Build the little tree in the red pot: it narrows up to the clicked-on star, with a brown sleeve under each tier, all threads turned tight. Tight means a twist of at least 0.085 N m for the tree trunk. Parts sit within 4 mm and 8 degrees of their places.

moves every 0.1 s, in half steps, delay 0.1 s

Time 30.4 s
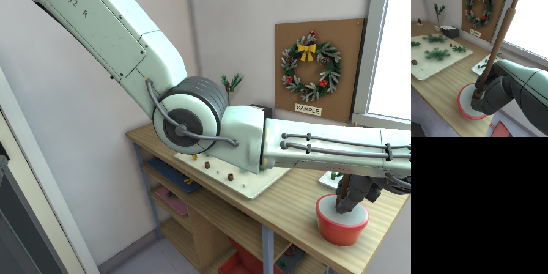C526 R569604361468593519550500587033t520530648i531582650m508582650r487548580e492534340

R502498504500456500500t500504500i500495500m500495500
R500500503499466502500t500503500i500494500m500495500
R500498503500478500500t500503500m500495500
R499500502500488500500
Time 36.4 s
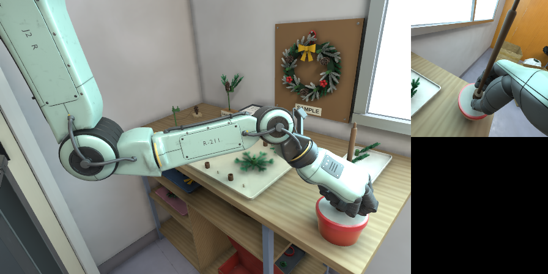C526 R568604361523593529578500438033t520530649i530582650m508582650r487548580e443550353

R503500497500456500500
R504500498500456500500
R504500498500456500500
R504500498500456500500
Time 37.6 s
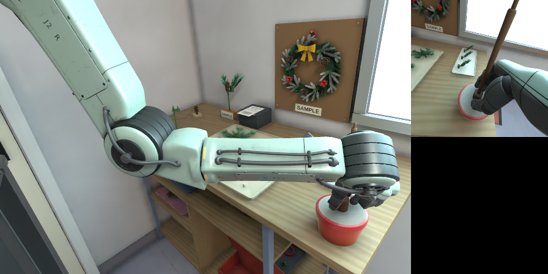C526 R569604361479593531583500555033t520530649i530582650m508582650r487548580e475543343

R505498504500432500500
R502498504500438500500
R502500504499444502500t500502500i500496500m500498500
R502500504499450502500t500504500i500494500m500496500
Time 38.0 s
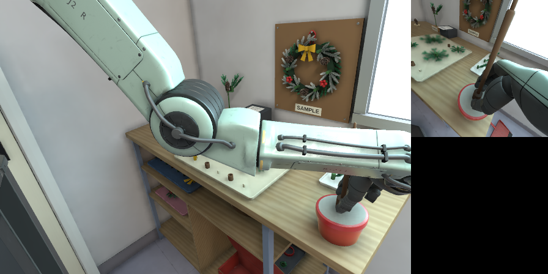C526 R569604361469593520553500585033t520530649i530582650m508582650r487548580e491535340

R502500504500454500500t500504500i500494499m500496500
R503500503500462500500t500504500i500494499m500495500
R502498501500474500500t500504500m500495500
R499498502498486499500t500499500i500498500m500495500
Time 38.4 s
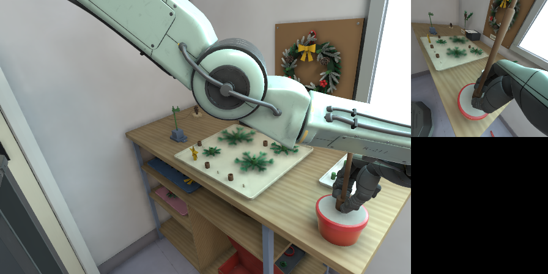C526 R569604362463593509522499598022t520534649i531575650m508576650r487548580e510519340

Rt500509498i499497499m500497499r500500499
R500498500500500500500t501520494i499492497m499494497r500500496
Rt502521493i499491497m499494496
Rt502520494i499490497m499492497r500500496
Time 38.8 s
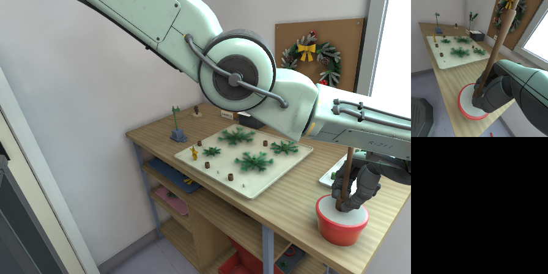C526 R569604362463593507519500598018t519537648i530574649m508574649r487548577e511519340

R502498501500502500500r500500497
R500498503500506500500t503522493i498488496m500491496r500500497
R500498500500518500500t503524492i498488496m500490496r500501497
R498500499500532500500m500491496r500501497
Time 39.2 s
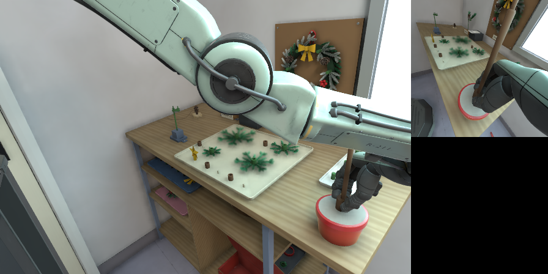C526 R569604362464593509523500597017t519537648i531573649m508573649r487548573e510520340

R498498499500542500500t503523493m500492497r500501497
R497498498500548500500t502519494i498491497m500493497r500501497
R497498498500554500500t503521493i498490497r500501497
R497500497500558500500t503519494i498491497r500501498
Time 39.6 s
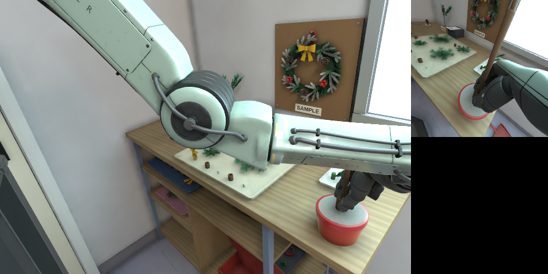C526 R569604361468593520553500585017t519537648i531573649m508574649r487550569e495532340

R497500497500564500500m499493497r500502499
R495500496500570500500t503518495m499494498
R494500498500574500500
R494500498498574499500t503517495
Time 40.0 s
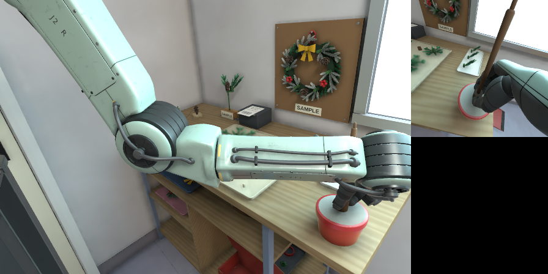C526 R568604361484593534591501542017t519537648i530573649m508574649r487552568e469545345

R494500501498568499500
R494500501501562498500
R494500501500556500500
R496500502498552499500
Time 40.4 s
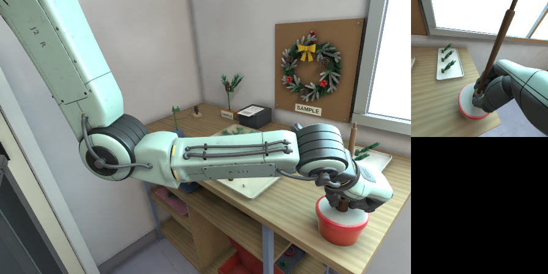C526 R568604361501593538600501495017t519537648i530574650m508574649r487552568e452549350

R496500502498548499500t503516495
R496500502500544500500
R496500502499544502500
R496500502499544502500t503517495
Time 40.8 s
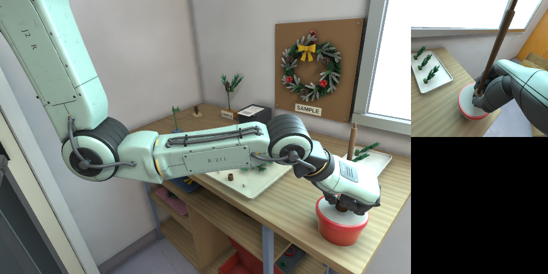C526 R568604361513593535594500465017t519537648i530574650m508574649r487552568e445550352

R496500502500544500500
R496500502500544500500
R497500503499544502500
R497500503499546502500
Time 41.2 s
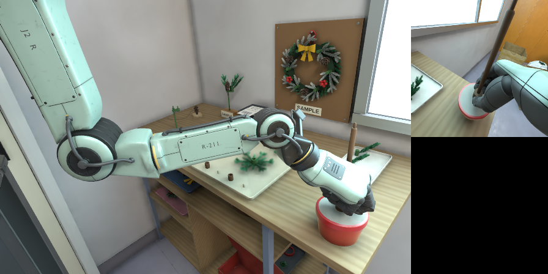C526 R568604361524593529577500436017t519537648i530574650m508574649r487552568e442550353

R497500503500546500500
R497498503500550500500
R496498505500556500500
R498498506500560500500
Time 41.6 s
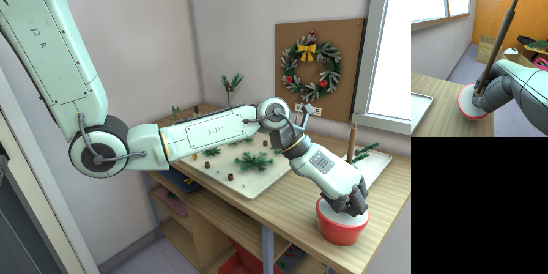C526 R567604362533593518548500412017t519537648i530574650m508574649r487552568e446550354

R498500506500566503500
R499500507500574503500
R499498507502580501500
R499498507502582501500
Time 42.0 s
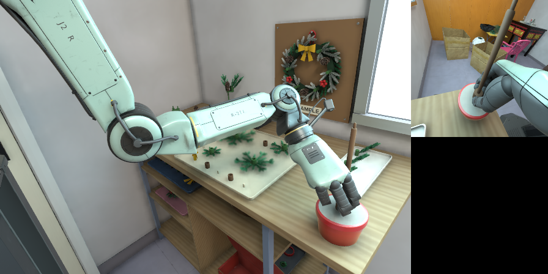C526 R567604362538593499497500400017t519537648i530574650m508574649r487552568e460547361

R501498506500572503500
R502498504500558503500
R500498503502540501500
R499498502502522501500t502512497i499492498m500496498
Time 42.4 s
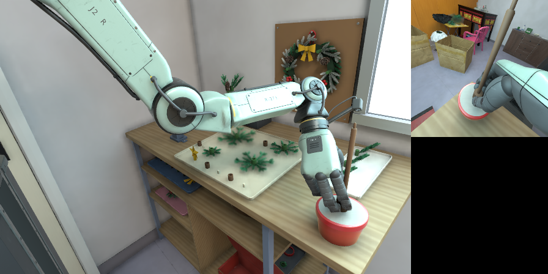C526 R568604362532593481449500414017t519537648i530574650m508574649r487552568e481539370

R499498502502506501500t501506499i500497499m500498499
R497498500500492500500t500500499i499500500m500501500
R498498499500472500500t500499500i500501500
R497498497500452500500m500501500
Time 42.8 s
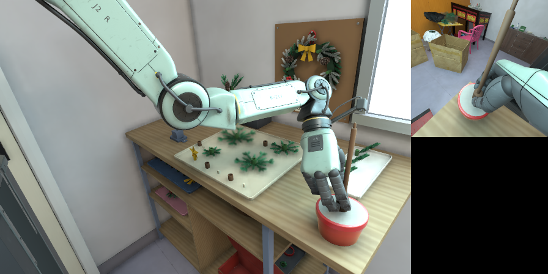C526 R568604362532593481449500414020t519536648i530575650m508575649r487552568e484537371

R497500495500434500500t500499500i500501500m500501500
R498500493501422498500t500498500i500501500m500502500
R499500492501420498500t500495500i500505499m500507500r500499502
R501500493500424497500i500506499m500506500r500498506
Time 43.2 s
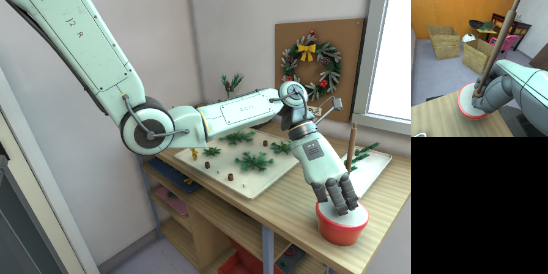C526 R567604362536593500498501400024t519534648i531577650m508577649r487552568e466546363

R502500494500428497500i500504500r500497508
R501500496500434497500r500498508
R501500496501444498500r500499506
R501502496501450498500m501500500
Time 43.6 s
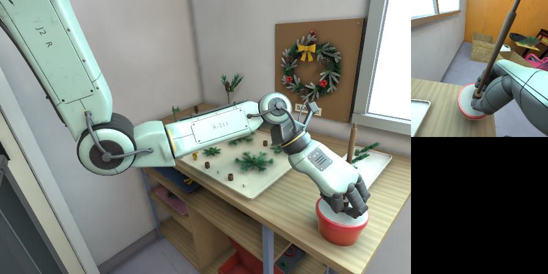C526 R567604362531593519552501415032t519530648i531582650m508582649r487549578e447550355

R503502497501450498500
R503500497501452498500r500500501
R504500495501454498500
R505500497501456498500
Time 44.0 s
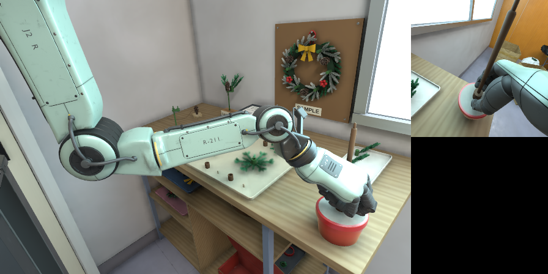C526 R567604362523593529577501436032t519530648i531582650m509582649r487549579e443550353

R503500497500458500500
R503500497500456500500
R504500498500456500500
R504500498500456500500
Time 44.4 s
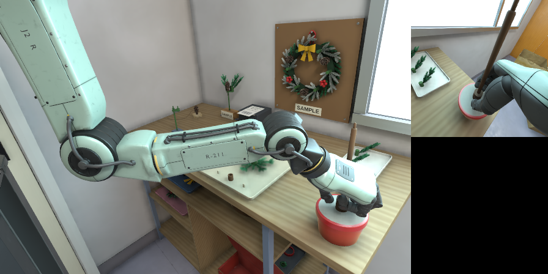C526 R568604361512593535594501465032t519530648i531582650m509582649r487549580e444550352

R504500498500454500500
R504500498500452500500
R504500501500448500500
R504500501501444498500
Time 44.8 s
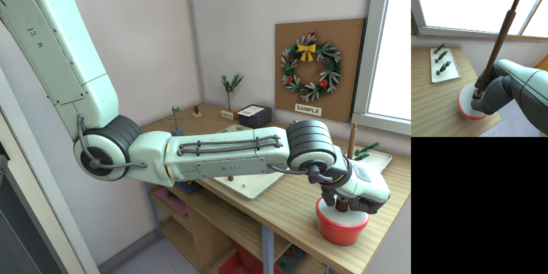C526 R568604361500593537600501500032t519530648i531582650m509582649r487549580e452549350

R506498499500442500500
R506500499500436500500
R506500502500428500500
R505500504499426502500
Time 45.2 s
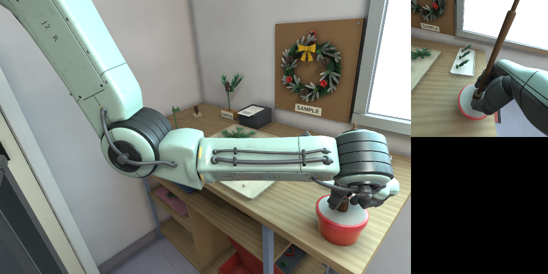C526 R568604361484593533589499545032t519530648i531582650m509582649r487549580e467546345

R505498504499432502500
R505498504502438501500
R502500504499440502500t500501500i500499500m500499500
R502500504499446502500t500504500i500496500m500496500
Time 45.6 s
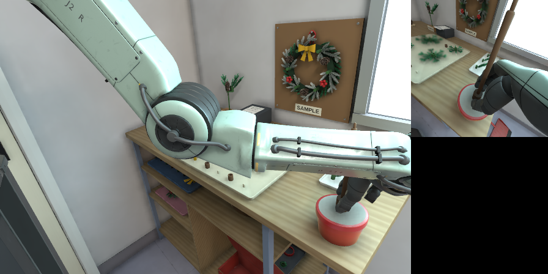C526 R569604362468593519551500586032t519530648i531582650m509582649r487549580e494533340

R502500504500452500500i500496500
R502500504500458500500t500504500i500496500m500496500
R502498501500472500500t500503500i500495500m500496500
R499498502500484500500t500499500m500496500
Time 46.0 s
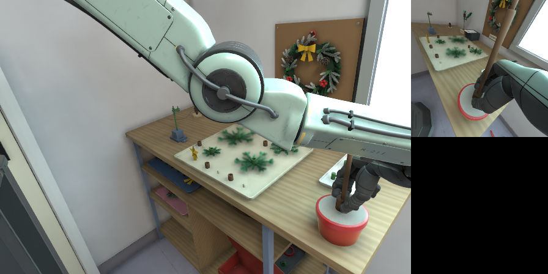C526 R569604362464593510524499597024t520534649i531577650m509577649r487549580e507522340

Rt500504499i500499499m500499499
Rt501515496i499495498m499495498r500500497
Rt503527491i498490496m499490495r500500496
Rt503528490i498489496m499489495
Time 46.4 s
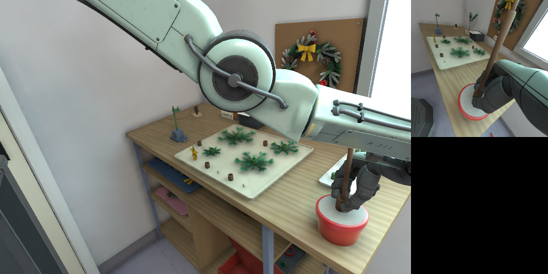C526 R569604362463593508520499598019t519536648i530574649m508574649r487549578e511519340

R502498501t504530489i498487496m499488495r500500497
R502498501498506499500t504529489r500500497
R503498500498514499500t504530489i498486496m500487495r500500497
R501498498500528500500t503528490r500501497
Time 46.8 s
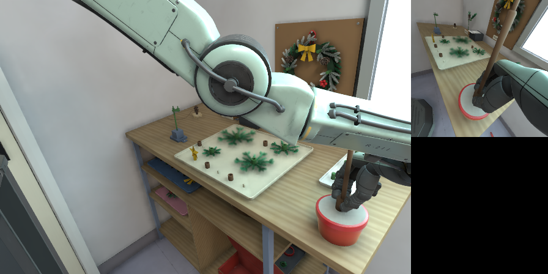C526 R569604362464593508523500597017t519537648i530573649m507574648r487549574e509520340

R501500498500540500500t503526491i499488496m500489496r500501497
R500498497500548500500t503523492i499489496m499490496r500501497
R498498496500554500500t502521493i499491496m499491496r500501497
R500500497500558500500t502519494i498492497m500492497r500501497
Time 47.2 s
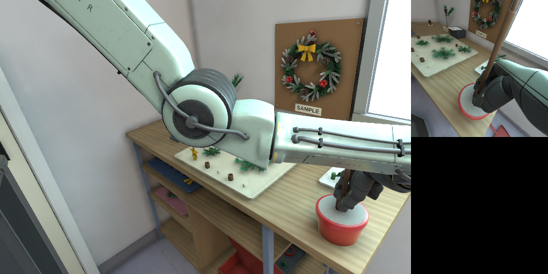C526 R569604361468593519551500586017t519537648i531573649m508574649r487550570e496531340

R497500497500564500500t502518495m500493497r500501498
R495498496500570500500r500501499
R495498496500572500500t502519494
R494500498500572500500
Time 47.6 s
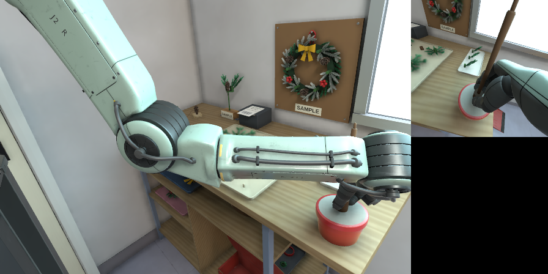C526 R568604361481593532586500550017t519537648i530573649m508574649r487551568e475543343

R496500499500568500500
R496498499500562500500
R496498499500558500500
R496500499500554500500
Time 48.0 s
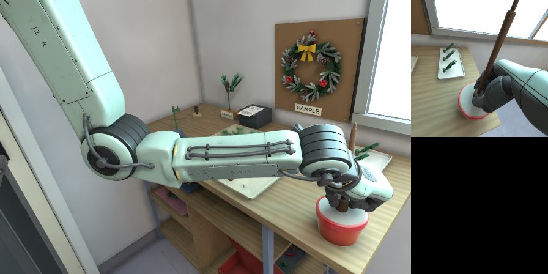C526 R568604361498593537600501503017t519537648i530574649m508574649r487551568e456548349

R496500499500548500500
R497500500500546500500
R497500500500544500500
R497498500500544500500
